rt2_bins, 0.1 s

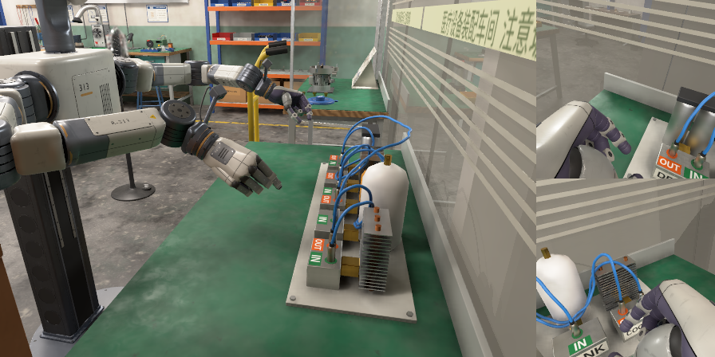R 651 -210 960, 54 46 -70, 71 -70 8, 13, tips 15 27 124, 15 67 125, 6 43 74, -10 40 66, -21 39 59. L 644 321 963, 53 -47 -70, -73 -68 -9, 13, tips 15 -27 124, 15 -67 125, 6 -44 75, -10 -40 66, -22 -39 60. Base. Camera 808 -936 1278, -20 90 -38, 98 22 0

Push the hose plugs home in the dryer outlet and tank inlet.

0 124 126 130 128 128 128 220 128 128 128 128 128 128 128 128 128 128 128 128 128 128 128 124 129 131 128 128 128 220 128 128 128 128 128 128 128 128 128 128 128 128 128 128 128 128 128 128
